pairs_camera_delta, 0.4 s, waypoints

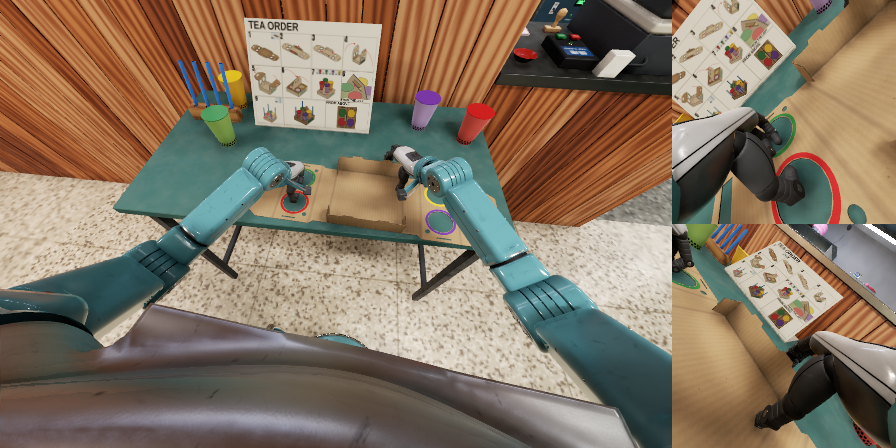R 172 -153 671, -9 20 98, -26 -95 17, 83, tips 15 -2 124, 21 96 125, 4 96 125. L -114 -102 685, 0 51 86, -17 85 -50, 24, tips 17 -20 106, 17 -73 107, 7 -43 74. Base. Camera 533, 0 -51 -86

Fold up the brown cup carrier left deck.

R: position x=+0 y=+3 z=+5 rotation rx=+0.4 ry=-0.1 rz=+0.1 grip=+1 thumb thumb_x=+2 thumb_y=+0 thumb_z=+0 index index_x=+0 index_y=-1 index_z=+0 middle middle_x=+0 middle_y=+0 middle_z=+0 | L: position x=-1 y=+2 z=+3 rotation rx=-0.3 ry=-0.2 rz=+0.0 grip=-5 thumb thumb_x=+0 thumb_y=-4 thumb_z=+1 index index_x=+0 index_y=+4 index_z=+1 middle middle_x=+0 middle_y=+0 middle_z=+0
